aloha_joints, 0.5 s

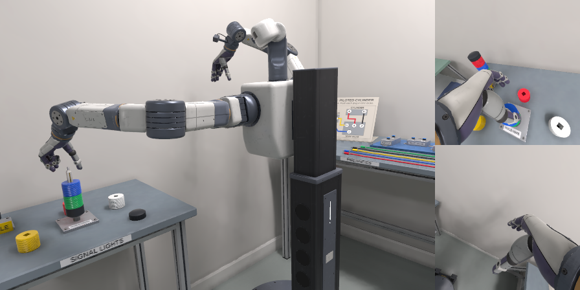R joints 131 27 -79 105 -83 101 -101, 429 -41 1260, 0 0 -100, 100 0 0, 96, tips 15 -12 123, 21 106 124, 4 106 125, -13 107 122, -28 104 102. L joints 80 114 -79 88 104 -52 18, 364 700 1011, 22 -28 -93, -77 -64 1, 77, tips 15 -1 124, 24 -93 126, 6 -93 126, -10 -40 64, -21 -39 59. Torso joints 648. Base. Camera -720 919 1261, 77 -61 -21, -63 -77 -6
[1.401, 1.990, -1.372, 1.535, 1.808, -0.915, 0.319, 0.80, 0.015, -0.001, 0.124, 0.024, -0.093, 0.126, 0.006, -0.093, 0.126, -0.010, -0.040, 0.064, -0.021, -0.039, 0.059, 2.292, 0.465, -1.385, 1.832, -1.446, 1.766, -1.755, 1.00, 0.015, -0.012, 0.123, 0.021, 0.106, 0.124, 0.004, 0.106, 0.125, -0.013, 0.107, 0.122, -0.028, 0.104, 0.102, 0.648, 0.000, 0.000, 0.000]

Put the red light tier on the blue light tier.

[1.171, 1.780, -1.324, 1.607, 1.208, -0.933, 0.994, 0.80, 0.015, -0.001, 0.124, 0.024, -0.093, 0.126, 0.006, -0.094, 0.126, -0.010, -0.040, 0.066, -0.021, -0.039, 0.059, 2.292, 0.465, -1.385, 1.832, -1.446, 1.765, -1.755, 1.00, 0.015, -0.012, 0.123, 0.021, 0.106, 0.124, 0.004, 0.106, 0.125, -0.013, 0.107, 0.122, -0.028, 0.104, 0.102, 0.648, 0.000, 0.000, 0.000]
